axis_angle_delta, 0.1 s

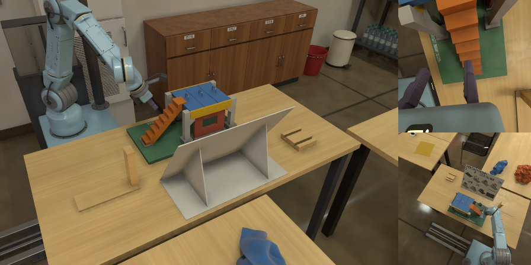R 443 277 169, 1 51 -86, 100 0 0, 61. Base. Camera 1395 -99 809, -68 41 -60, 50 86 2

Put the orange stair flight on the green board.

position: -1.9 0.0 2.0; rotation: -0.22 0.92 0.31 0.3
